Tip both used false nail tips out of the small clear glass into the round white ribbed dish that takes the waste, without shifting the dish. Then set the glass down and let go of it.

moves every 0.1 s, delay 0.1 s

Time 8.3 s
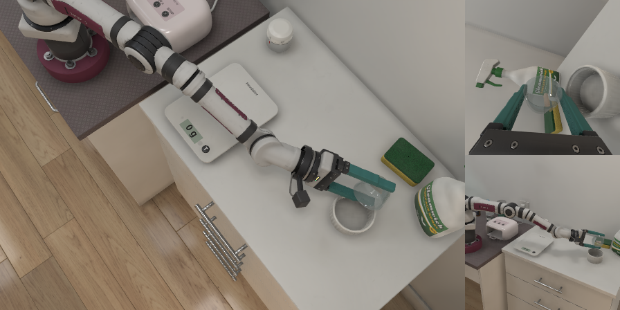C570 R576714307593519467478597493064

R496500492523508486500
R496500494519506489500
R497501495518505490500
R497501495518504489500
R496502495518504489500
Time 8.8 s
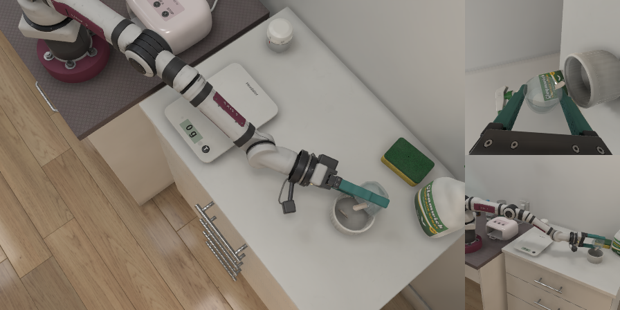C570 R574715303592511461505593537064

R495502495518504489500
R495502496518504489500
R496502496517503489500
R497502497513502491500
R497502498508502494500
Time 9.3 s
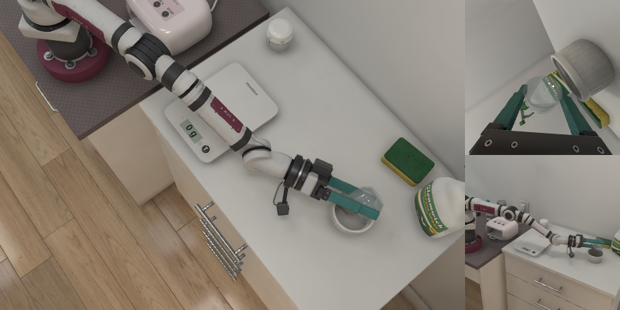C570 R572716301591505458524574562064

R498501499504501497500
hold
hold
R500497500497499501500
R500493499494499503500
